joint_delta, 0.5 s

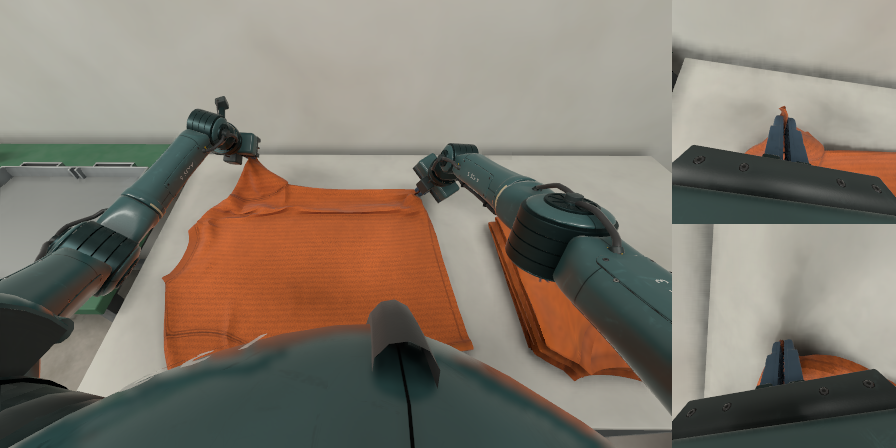R joints 70 -1 -93 11 -86 41 -124, 714 -122 840, 45 17 -88, -60 -67 -44, 4. L joints 45 31 -28 64 -146 59 13, 687 354 921, 64 2 -76, 5 -100 1, 4. Torso joints 456. Base. Head 10 50. Camera 105 13 1379, 63 11 -77, 17 -98 0

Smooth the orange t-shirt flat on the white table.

R565647373811449476736497 L411575530703500540564501 B500500500
